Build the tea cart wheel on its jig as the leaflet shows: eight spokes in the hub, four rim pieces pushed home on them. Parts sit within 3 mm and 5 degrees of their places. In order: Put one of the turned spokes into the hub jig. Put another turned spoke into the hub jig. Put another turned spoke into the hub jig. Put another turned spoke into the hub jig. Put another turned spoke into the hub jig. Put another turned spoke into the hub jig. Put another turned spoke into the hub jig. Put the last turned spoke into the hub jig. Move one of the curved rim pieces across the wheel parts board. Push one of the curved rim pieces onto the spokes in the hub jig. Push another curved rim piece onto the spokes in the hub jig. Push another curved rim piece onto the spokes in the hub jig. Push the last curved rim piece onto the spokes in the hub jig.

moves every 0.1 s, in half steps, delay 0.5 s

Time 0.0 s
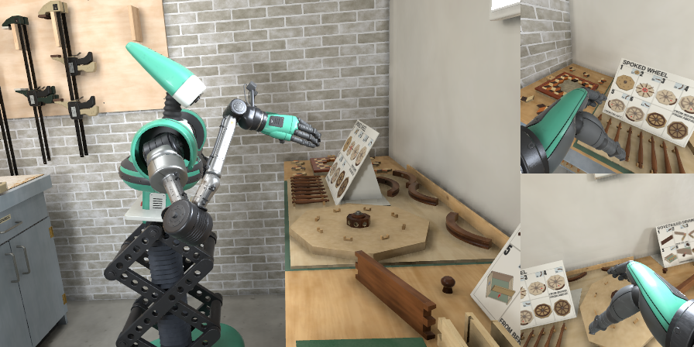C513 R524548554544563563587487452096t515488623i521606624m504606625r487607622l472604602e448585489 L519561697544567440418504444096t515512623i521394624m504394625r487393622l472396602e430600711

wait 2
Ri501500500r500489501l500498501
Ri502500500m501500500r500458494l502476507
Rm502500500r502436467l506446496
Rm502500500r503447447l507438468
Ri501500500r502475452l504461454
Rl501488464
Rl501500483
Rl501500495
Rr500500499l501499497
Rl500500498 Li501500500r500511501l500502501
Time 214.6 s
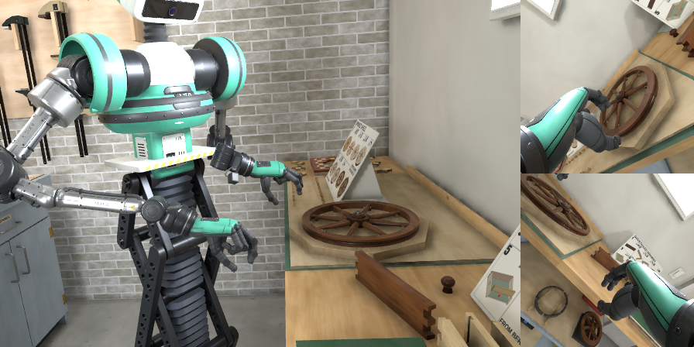C513 R480600462540591491591461514026t515526624i524567625m506567625r490540566l479539560e359542457 L512585536540588525409540505060t515491624i524416625m507416625r490460566l478460559e458559611

done
